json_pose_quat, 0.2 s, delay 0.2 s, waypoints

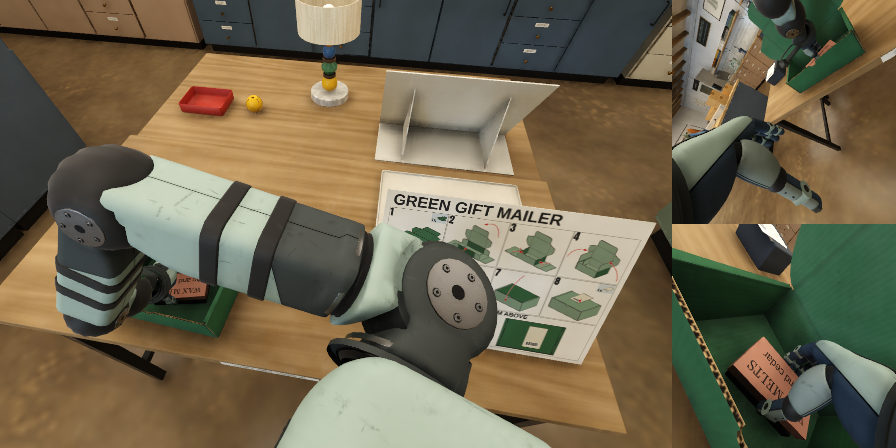R 534 -167 33, 0 -1 -100, 55 -83 1, 53, tips 12 7 104, 17 72 105, 3 73 105, -11 73 103. L 416 182 162, 10 3 -99, -81 59 -7, 81, tips 13 11 103, 18 -89 104, 3 -89 105, -10 -90 102. Base. Head -61 53. Camera 90 -63 665, 28 -53 -80, -88 -48 0
{"right": {"position": [0.534, -0.167, 0.033], "rotation": [0.005, 0.958, 0.288, -0.001], "gripper": 0.053, "thumb": [0.012, 0.007, 0.104], "index": [0.017, 0.072, 0.105], "middle": [0.003, 0.073, 0.105], "ring": [-0.011, 0.073, 0.103]}, "left": {"position": [0.416, 0.182, 0.162], "rotation": [0.052, -0.453, 0.890, -0.012], "gripper": 0.081, "thumb": [0.013, 0.011, 0.103], "index": [0.018, -0.089, 0.104], "middle": [0.003, -0.089, 0.105], "ring": [-0.010, -0.090, 0.102]}, "base": [0.000, 0.000, 0.000], "head": [-1.071, 0.928]}

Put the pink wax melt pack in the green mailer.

{"right": {"position": [0.534, -0.168, 0.031], "rotation": [0.005, 0.958, 0.288, 0.000], "gripper": 0.056, "thumb": [0.012, 0.005, 0.104], "index": [0.017, 0.073, 0.105], "middle": [0.003, 0.074, 0.105], "ring": [-0.011, 0.075, 0.103]}, "left": {"thumb": [0.013, 0.011, 0.104], "middle": [0.003, -0.090, 0.105]}, "base": [0.000, 0.000, 0.001]}
